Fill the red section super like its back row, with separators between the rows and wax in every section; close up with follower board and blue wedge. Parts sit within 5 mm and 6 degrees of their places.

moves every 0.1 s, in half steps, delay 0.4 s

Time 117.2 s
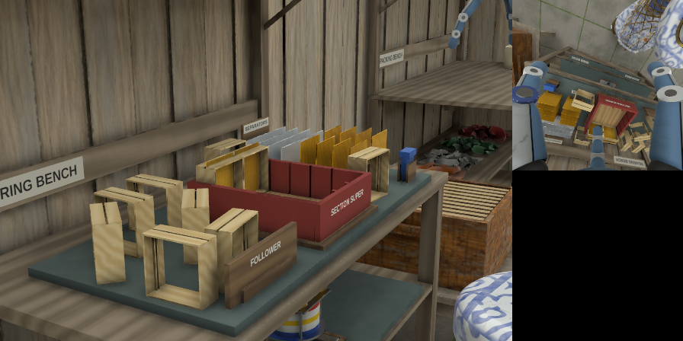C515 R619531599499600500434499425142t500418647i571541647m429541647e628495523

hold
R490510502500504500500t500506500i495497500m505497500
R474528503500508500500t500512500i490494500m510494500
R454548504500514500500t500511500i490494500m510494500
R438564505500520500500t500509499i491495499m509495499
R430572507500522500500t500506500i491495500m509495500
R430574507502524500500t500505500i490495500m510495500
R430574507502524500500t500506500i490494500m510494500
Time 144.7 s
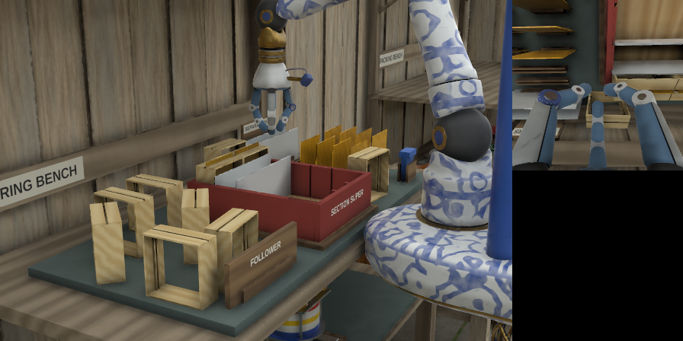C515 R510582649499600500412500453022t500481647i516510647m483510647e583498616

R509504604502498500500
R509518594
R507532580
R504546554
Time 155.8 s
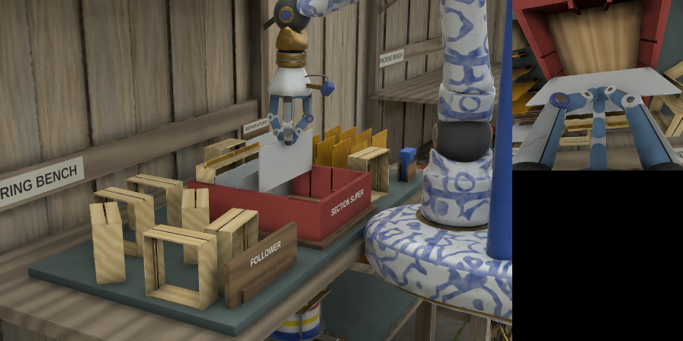C515 R517579601497600502407498463000t500494645i506502646m493506646e591491572

R500512498502500500500
R497526496504500499500
R497540496504500497500
R498548498
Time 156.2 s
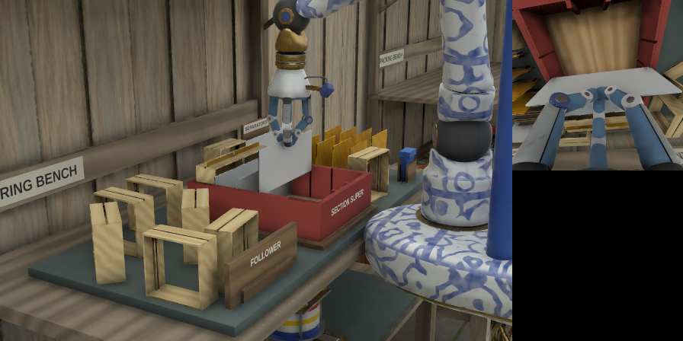C515 R517579601497600502407498463000t500494645i506502646m493506646e591491572

R500550500
R500548500
R500536500
R500524500t500515491i479489484m522486483
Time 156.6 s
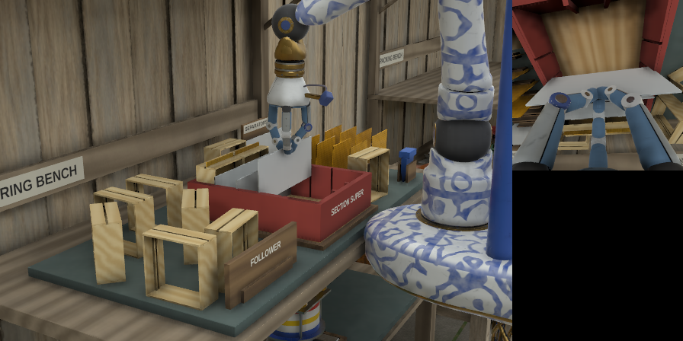C515 R517584600498600504407500463000t500494645i506502646m493506646e590491575

R500510500t500505497i492496495m508495495
Rt500499500i500501500m500501500
Ri501501500m499501500
Rt500499500i501501500m499500500
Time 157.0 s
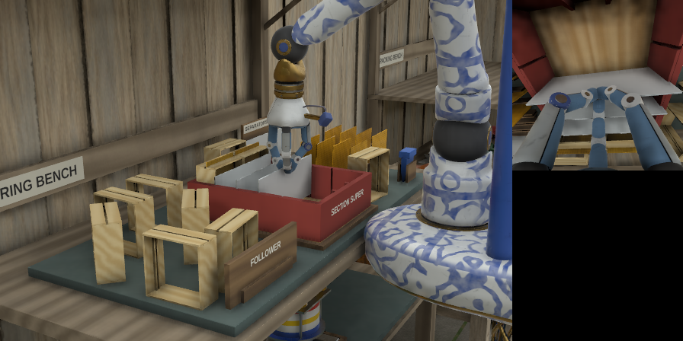C515 R517594600499600505407500464000t500494645i506502646m493506646e584492571

Rt500498499i502501499m499500499
Ri502502499m498501499
Ri502502500
hold
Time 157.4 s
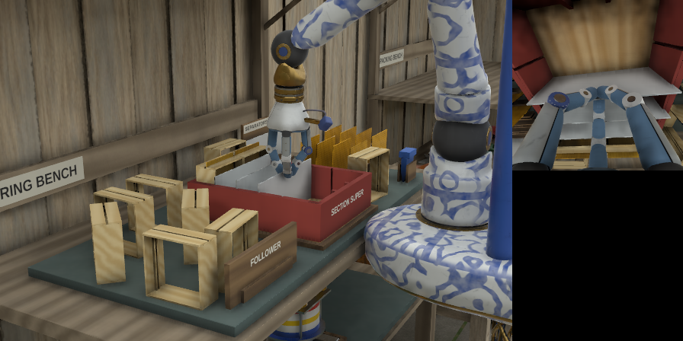C515 R517595601498600505407500463004t500491645i508502646m491508647e583493570

hold
hold
hold
R499474504t500494501i506504500m495502500
R498448511t500493501m495501500
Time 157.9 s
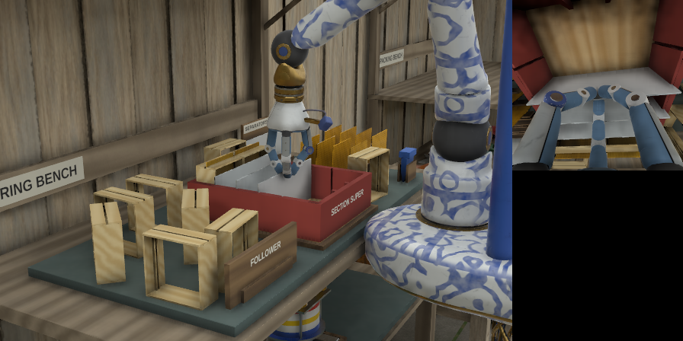C515 R517595600498600505407500463008t500490645i510504646m489509646e583493570

R496436521t500494501i505504500
R493440528t500497501
R494462521500502500500t500498501i501502501
hold
hold
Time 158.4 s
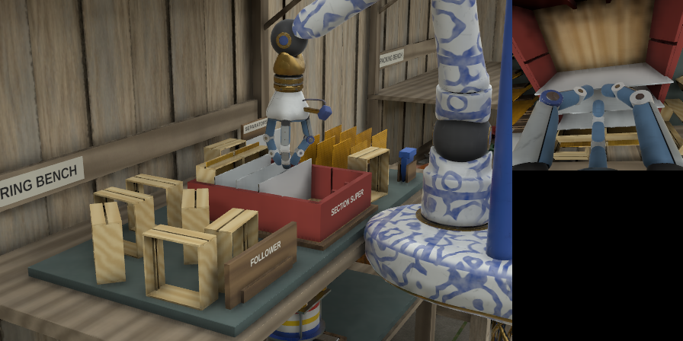C515 R516588602498600504407500463018t500484645i515507646m485510646e586492573

hold
hold
R500498500
R500496500
